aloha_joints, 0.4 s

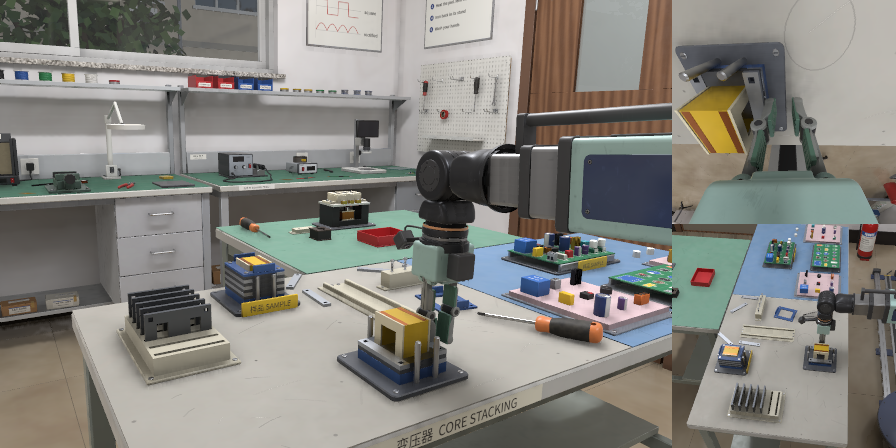R joints 2 86 36 36 2 -86 -2, 580 -13 41, 0 4 -100, 0 -100 -4, 20. Torso joints 611. Base. Camera 25 510 343, 83 -52 -19, -53 -85 2
[0.041, 1.509, 0.036, 0.036, 0.039, -1.509, -0.043, 0.21, 0.611, 0.000, 0.000, 0.000]

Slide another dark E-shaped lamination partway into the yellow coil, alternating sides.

[0.083, 1.574, 0.041, 0.041, 0.046, -1.564, -0.188, 0.21, 0.611, 0.000, 0.000, 0.000]
